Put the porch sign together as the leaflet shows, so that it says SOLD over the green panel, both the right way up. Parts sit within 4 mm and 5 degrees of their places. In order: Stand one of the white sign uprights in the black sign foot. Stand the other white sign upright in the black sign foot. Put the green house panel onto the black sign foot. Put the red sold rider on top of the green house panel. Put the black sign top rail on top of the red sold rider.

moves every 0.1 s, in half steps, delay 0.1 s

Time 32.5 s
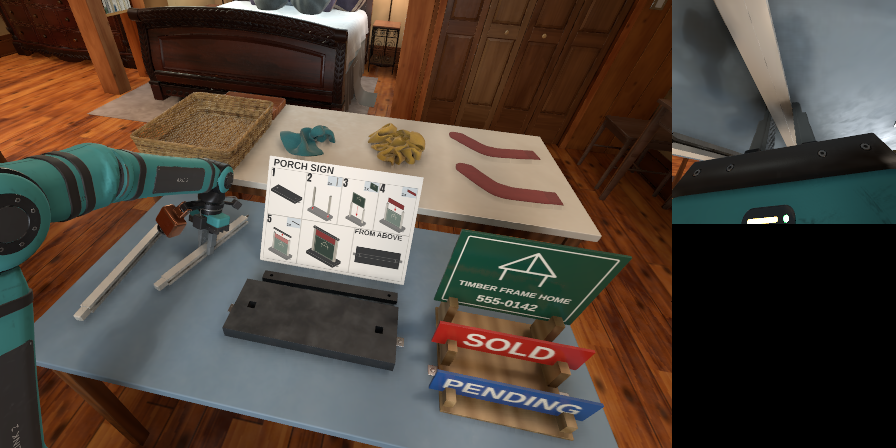C540 R413680426481593468586500450023

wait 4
R497470500
R500438500503500500500
R507404504510500493500
R518388505525502485500
R531390504541502473500
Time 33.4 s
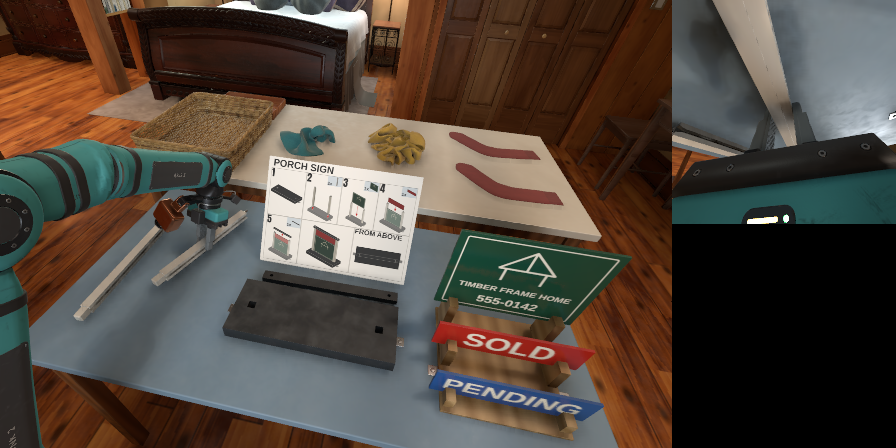C540 R413674426482593469586500450024

R544396498556504461500
R554400484565506454500
R559404466572506449500
R562402445575506450500
R564404423575506450500
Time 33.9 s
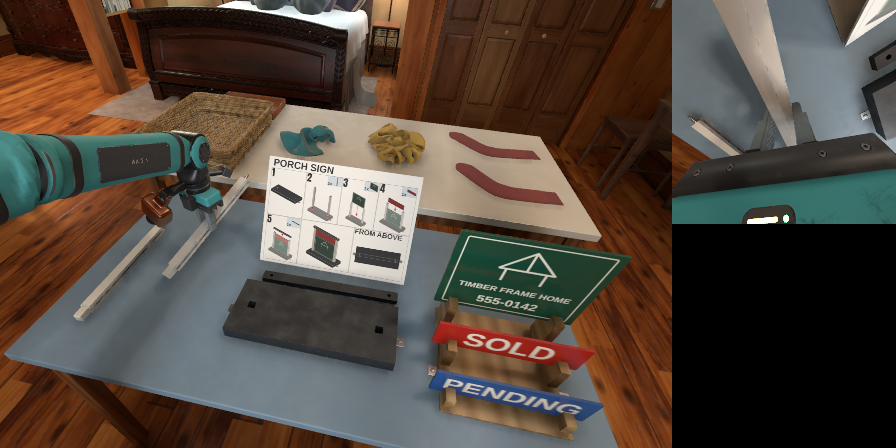C540 R422654425506600504584497446024

R566406404575504454500
R568410390574502455500
R569414381574500458500
R569416377573496459500
R558428391562492468500
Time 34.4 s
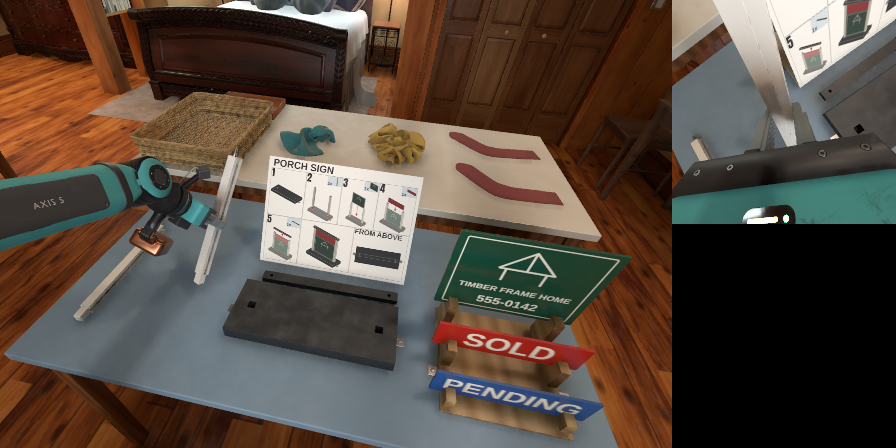C540 R436636408536578551582499443024

R542442412548486476500
R533456433538484482500
R531460443532484483500
R531460446529484484500
R527468453522484488500
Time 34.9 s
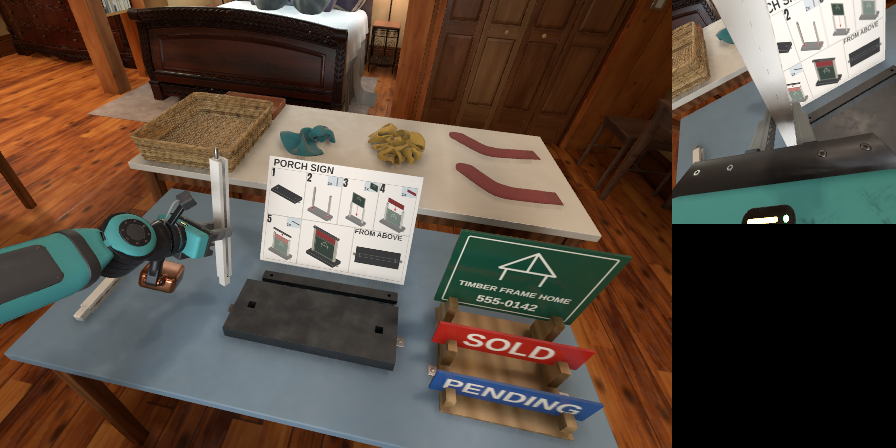C540 R446624390542546578587503451024

R523478462514482492500
R521484469508480494500
R520488469504480496500
R521488468505478494500
R522490469505480495500
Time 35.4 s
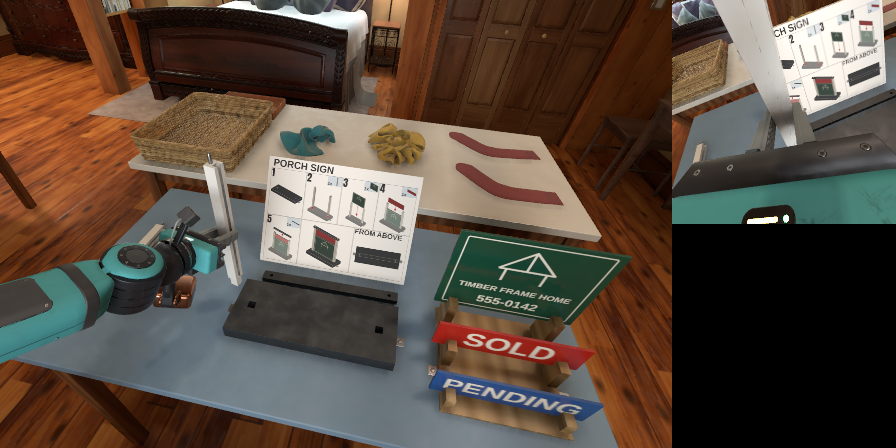C540 R450620384535536586592502462024

R532502467501476496500
R542520463496472497500
R538544470494476499500
R524558480496484501500
R510548488
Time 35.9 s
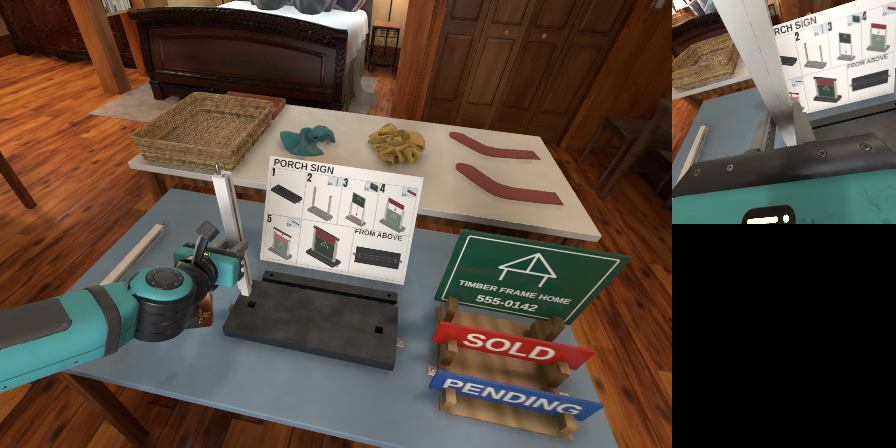C540 R457624377519536591598500479024

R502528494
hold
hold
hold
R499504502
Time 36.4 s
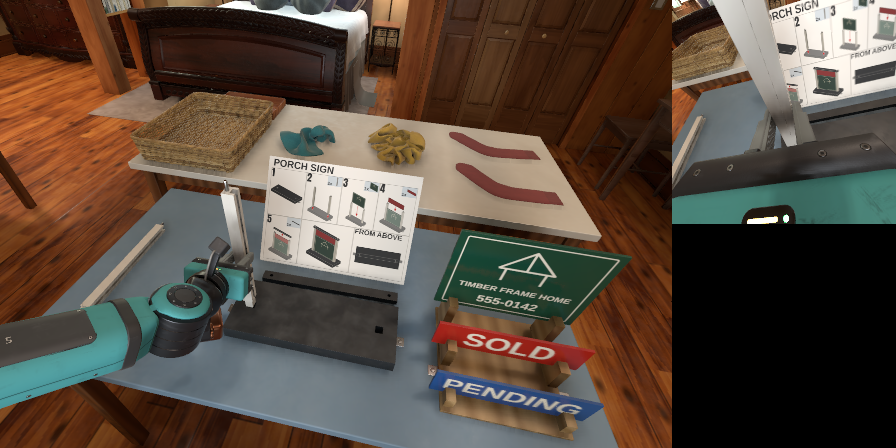C540 R458629376517537591598500481024

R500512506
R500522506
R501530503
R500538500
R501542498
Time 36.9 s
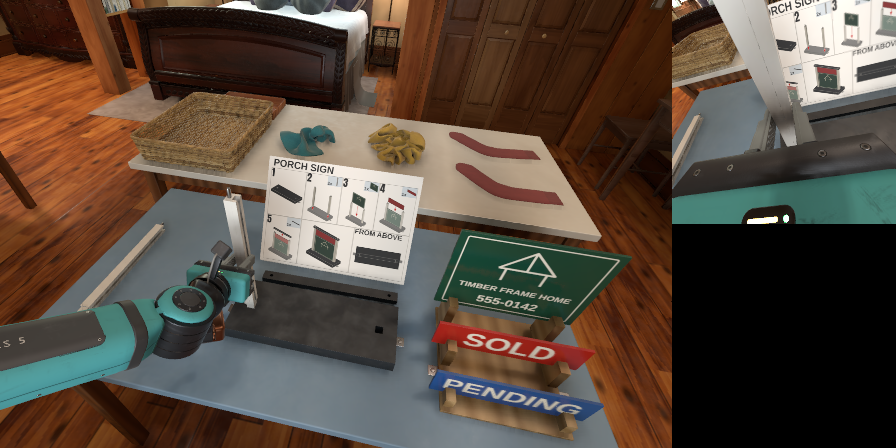C540 R458633377517537591598500481024

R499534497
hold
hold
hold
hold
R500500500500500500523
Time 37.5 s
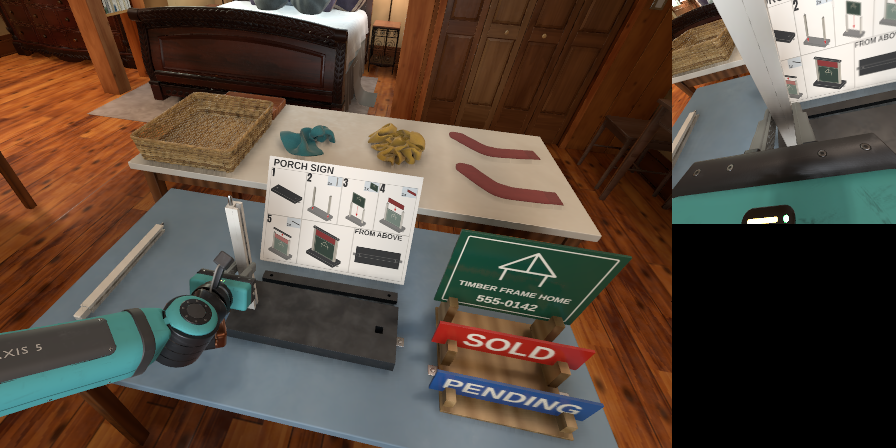C540 R458638377517537591598500481024

hold
hold
hold
R499496497
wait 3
R495482473500500500497
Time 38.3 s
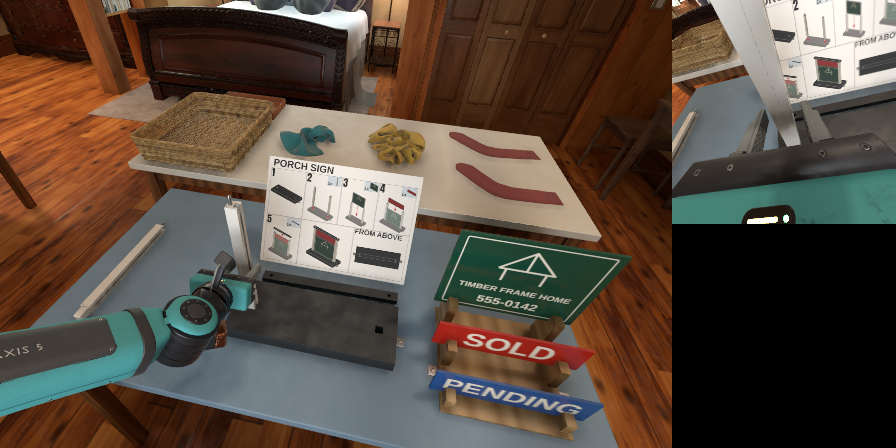C540 R458638377517537591598500481047

R490466448
R482454430499502497500
R475456436499506496500
R462474462497514490500
R451492488494522487500
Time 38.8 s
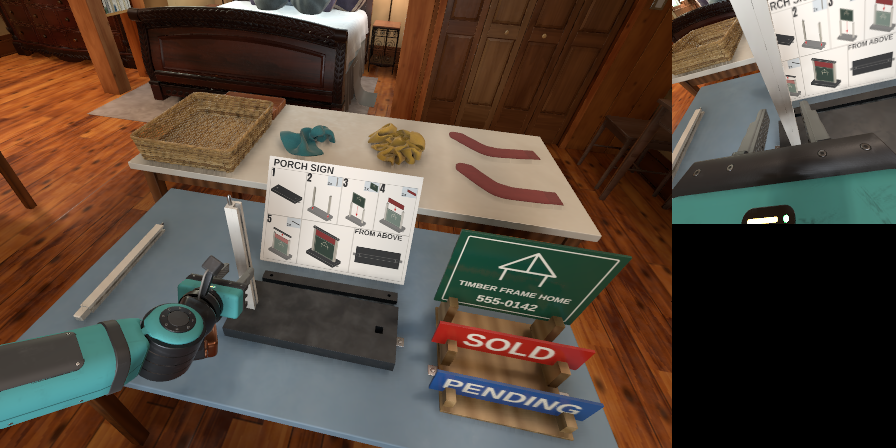C540 R456633368518537591598499480044

R442512503488526484500
R440522508483528485500
R441528507479526485500
R444530508476522487500
R447532507473518490500
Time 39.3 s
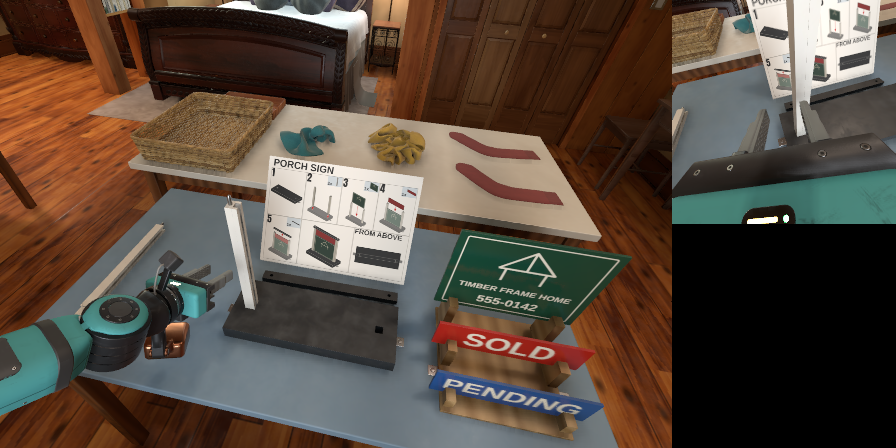C540 R445634368537541583593488465044

R449534505470514495500
R450534504468512496500
R439536509462510498500
R424538514450510499500
R410540521440508499500
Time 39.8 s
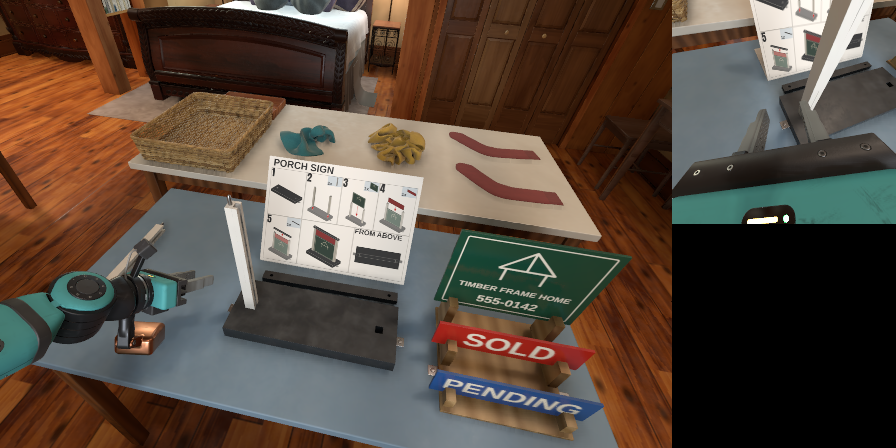C540 R435641369548554569588475459044

R390540531428504505500
R373538542418502510500
R358536556413500520500
R352536567411500527500
R353536573414502536500
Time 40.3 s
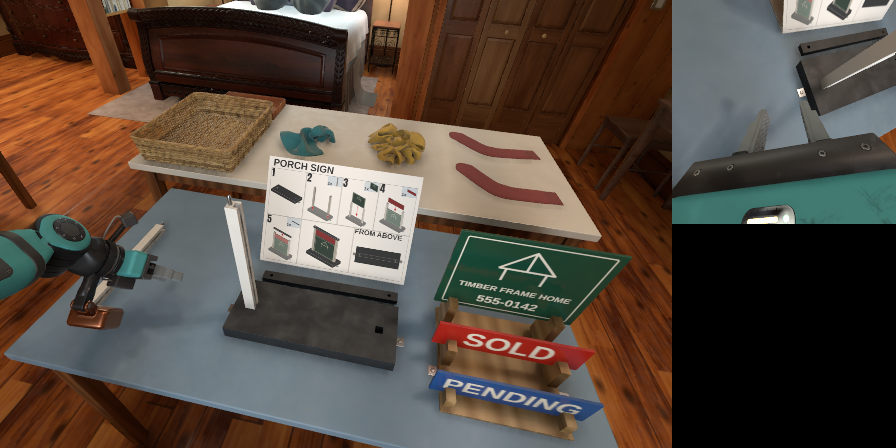C540 R414648375548581534587461471044

R354536573417506541500
R358536567418510547500
R363534563422514549500
R371530553424516552500
R379526546426518552500
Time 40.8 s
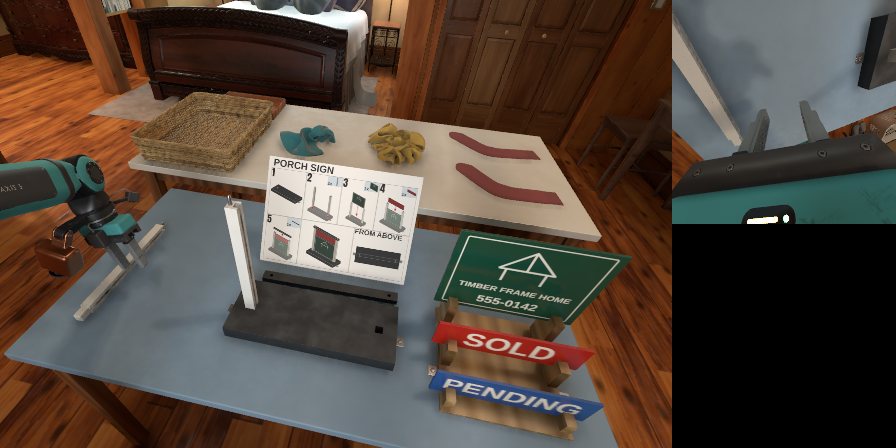C540 R385656389524595480596474487044

R393520533431518547500
R410518522439516542500
R439526512455512531500
R466538504473508521500
R487536501
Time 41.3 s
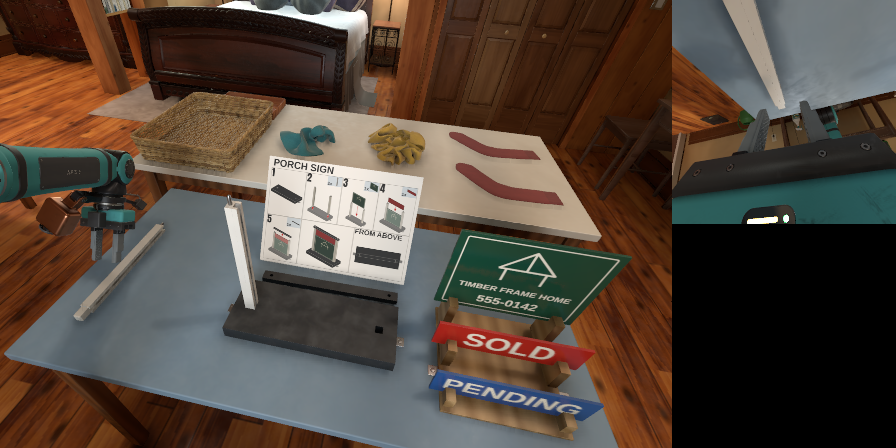C540 R363660396492578438599497483044

hold
hold
hold
hold
hold
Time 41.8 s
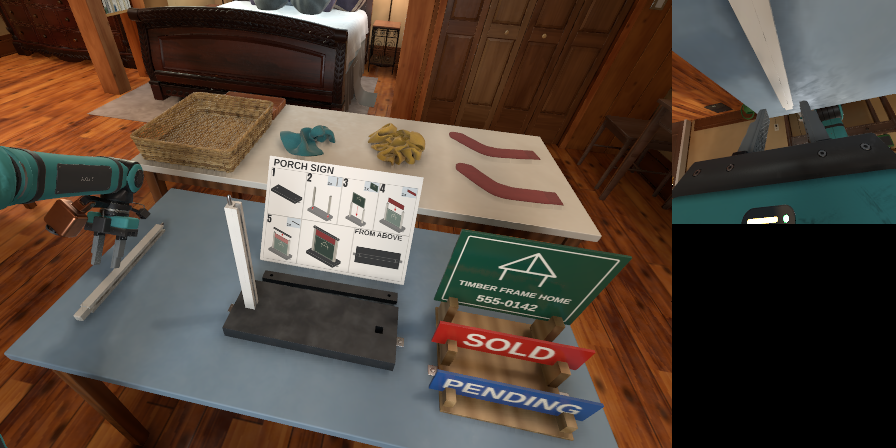C540 R362665396487574434598500482044

hold
R502498499
R504498499
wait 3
R499530498
R499560498
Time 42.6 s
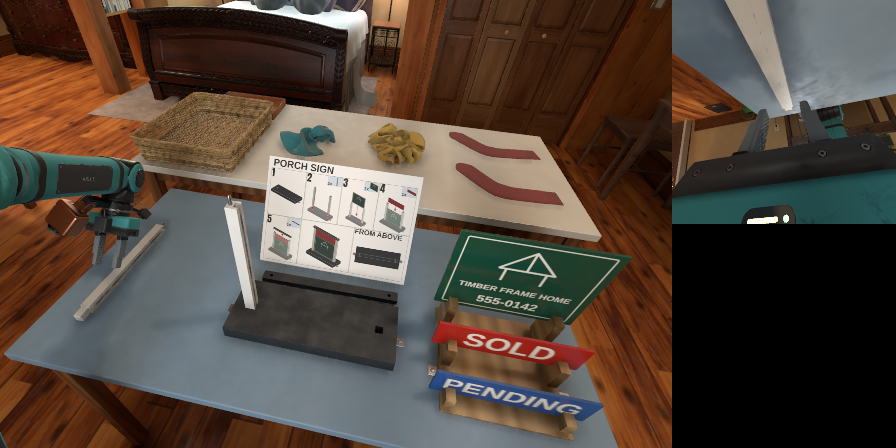C540 R362665396487574434598500481044

R499582498
R499578498
R499552498
hold
hold
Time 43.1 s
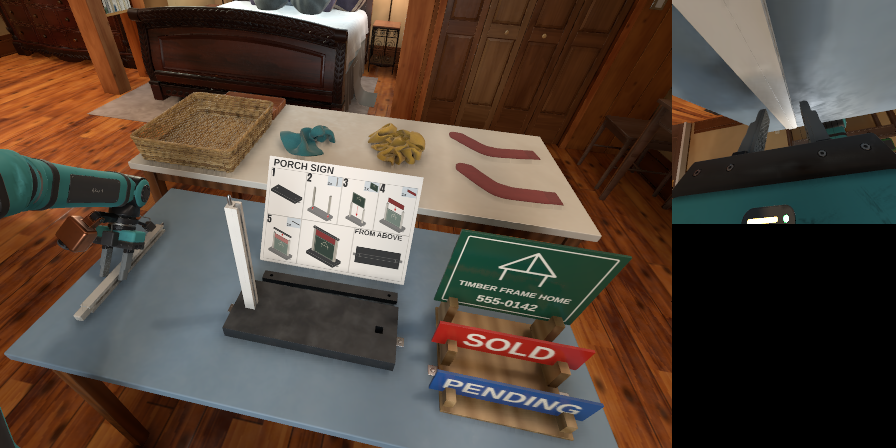C540 R362679396487574434598500481044

hold
R502498499
hold
R502498499500502500460
R502498499500502500460
R502496499500500500460
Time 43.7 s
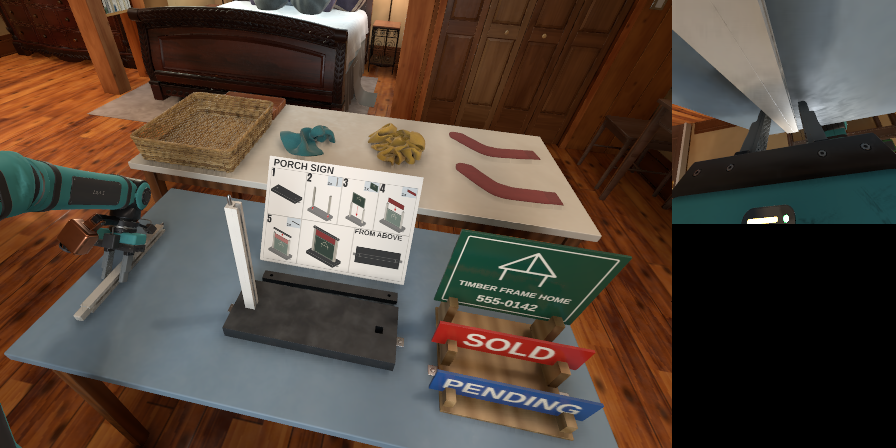C540 R362679396487574434598500481024

hold
hold
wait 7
R501468497
R503440498500502500500
R516416499499506496500
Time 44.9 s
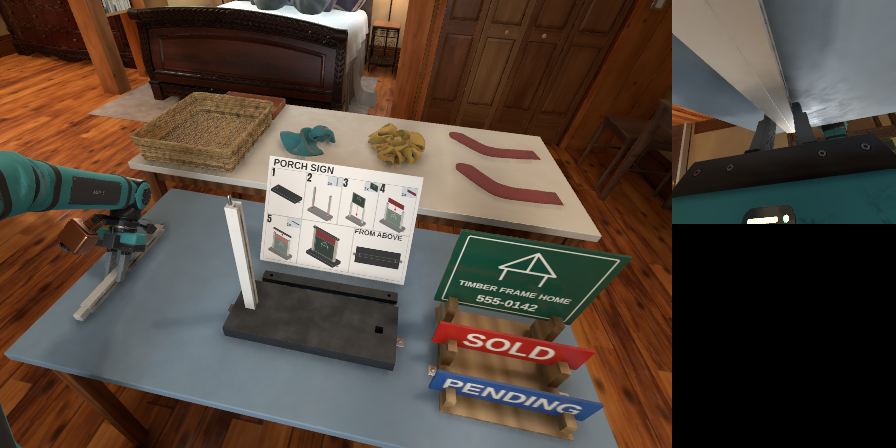C540 R362678396487574434598500481024

R534410501498512489500
R572412503494524477500
R605416505493536466500
R636424502493548456500
R651430502493554449500
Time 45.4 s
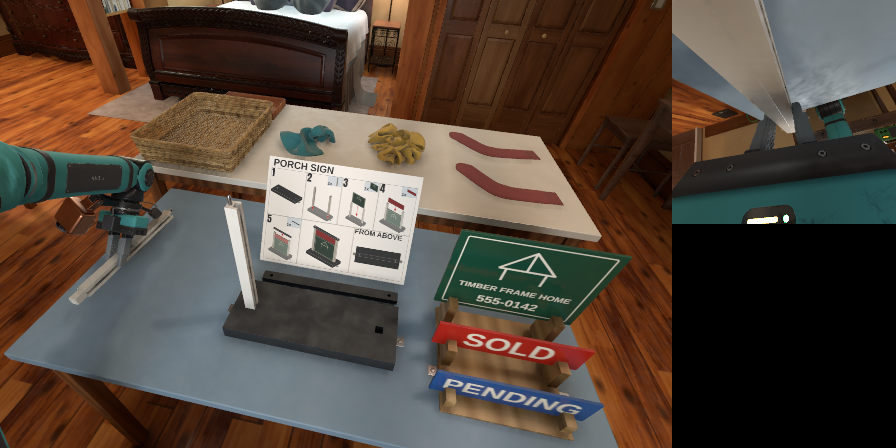C540 R370663397487574434595490470024

R659436499492558447500
R661440496492560445500
R662442495494562444500
R661444492494564442500
R659446492496564442500
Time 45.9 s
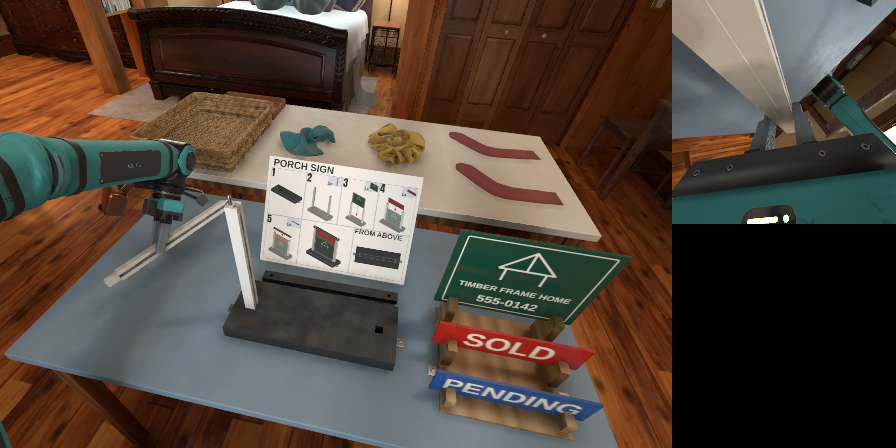C540 R401650397487575435567458438024

R659450490496566443500
R658452490497566442500
R658454488498566442500
R660456486498566443500
R659460483496566444500
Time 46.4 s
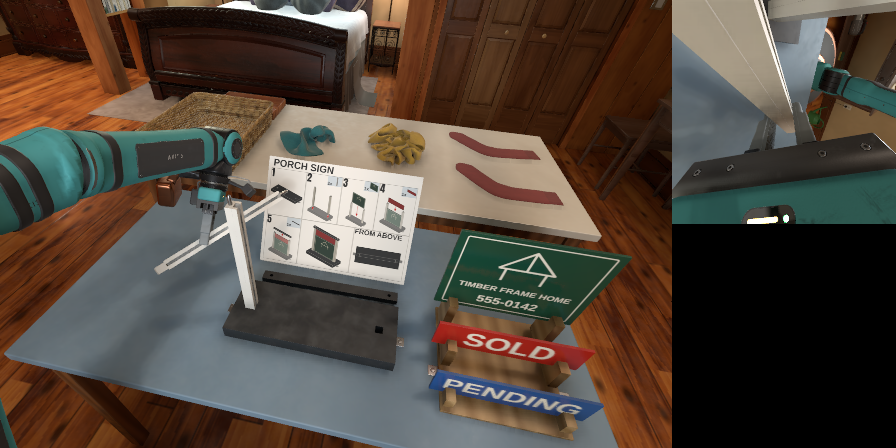C540 R432640395487578439513440421024

R663462480495566444500
R663466478495566444500
R664468472493566444500
R664472466491566443500
R665478459489564445500
